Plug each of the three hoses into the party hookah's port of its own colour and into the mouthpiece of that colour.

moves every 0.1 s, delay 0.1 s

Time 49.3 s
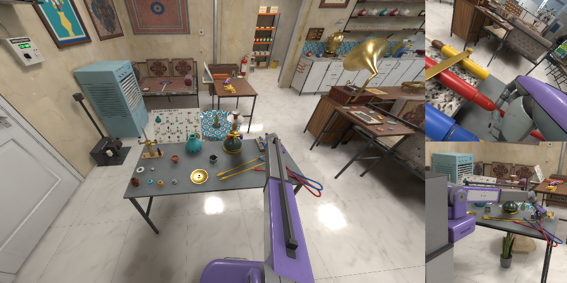C541 R627704452497599515599501511000t518538604i519558605m507533570r492529564l483531556e594650414

Rt500494501i499506500m499503514r499501509l500501509
Rt500492501i499507500r499502507l499501511
Rt500491502i499507501r499501505
Rt500496500i500503501m500501505r500501503l500501505
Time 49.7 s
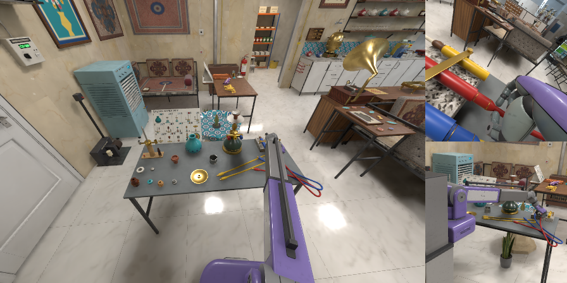C541 R627704452497599515599501511003t518531604i518564605m506535583r491530574l482532566e594650414

Rt500500499m500501503r500501503l500501504
R500497499l501501502
R500487497
R498476495
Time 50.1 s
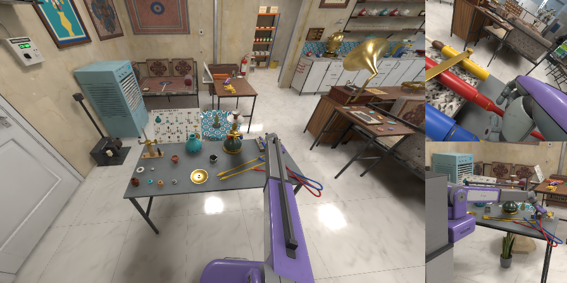C541 R627702452497599515599501511006t518530604i518566605m506536587r491531578l482532570e594649414

R490473491500495500500l500500501
R480478488501489500500
R470488485501484500500
R464495484501481500500
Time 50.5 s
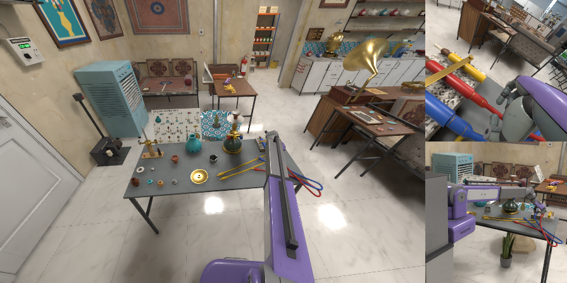C541 R620694448495599515597501523006t518530604i518566605m506536587r491531578l482532570e589641406

R461500484501479500500
R461501483501478501500
R461500483501478501500
R462500483501479501500
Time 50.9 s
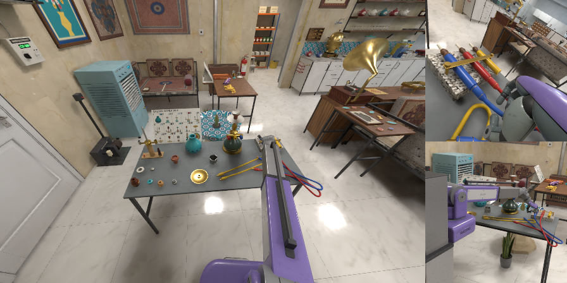C541 R605694442491599514587501550006t518530604i518566605m506536587r491531578l482532570e581642393

R461500484501479501500
R460500484501479501500
R461500484501479501500
R462500483501479502500
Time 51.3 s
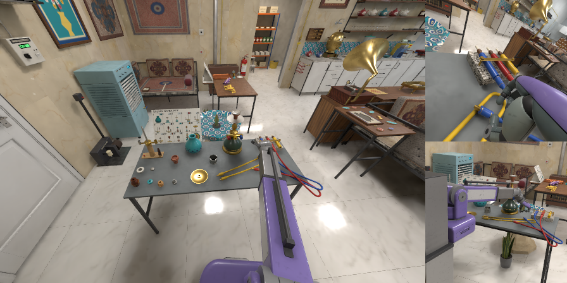C541 R589695436487598512569500573006t518530604i518566605m506536587r491531578l482532570e573642383

R461500484500479502500
R461500484500479502500
R461500484500479502500
R462500484501479502500
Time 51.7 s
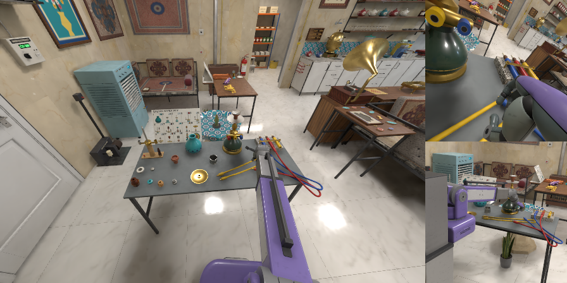C541 R573695429483598508545501589006t518530604i518566605m506536587r491531578l482532570e568642374

R461501484500479502500
R460501484500478502500
R461502484500478502500
R462503485500479502500
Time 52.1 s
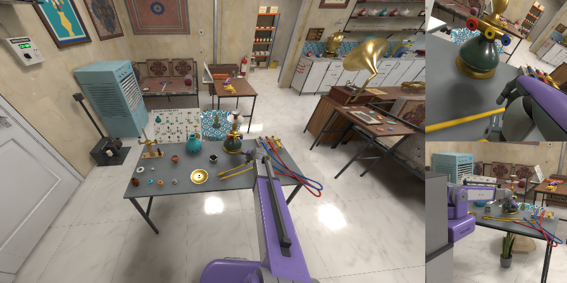C541 R557696423480598503518500598006t518530604i518566605m506536587r491531578l482532570e563643369

R461506485500479502500
R460509485500479502500
R460512484500478502500
R461514484499478502500
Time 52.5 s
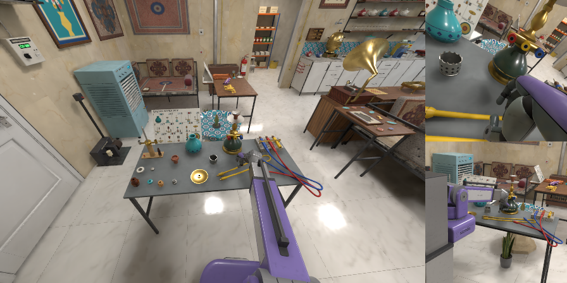C541 R542699417479598498489500599006t518530604i518566605m506536587r491531578l482532570e557646366

R461515485499479502500
R463515486499480502500
R469513488500483501500
R477509491500487501500
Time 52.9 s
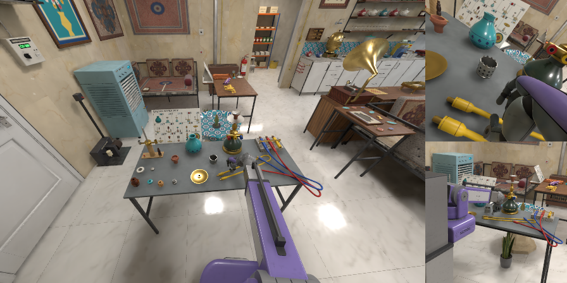C541 R527705411480598492463500593006t518530604i518566605m506536587r491531578l482532570e550651366

R487504494
R496501497499497501500
hold
hold
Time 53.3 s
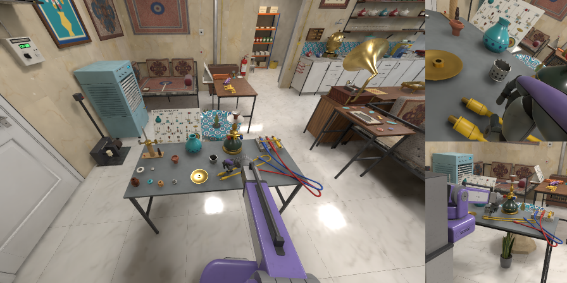C541 R524706410479597490457501590006t518530604i518566605m506536587r491531578l482532570e549652367

hold
hold
hold
R501500500
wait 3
